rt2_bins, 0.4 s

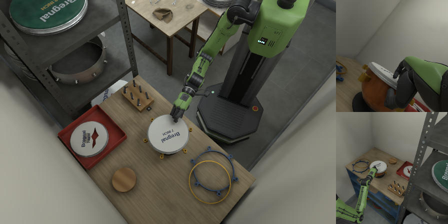R 594 -239 117, 70 -5 -71, 71 -5 71, 18, tips 17 24 107, 17 70 108, 7 44 74, -10 40 66. Base. Camera 1028 -81 1116, -41 -19 -89, -43 90 0

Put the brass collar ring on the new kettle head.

0 118 129 147 129 139 122 230 128 133 127 128 124 127 128 128 125 128 128 126 128 128 128
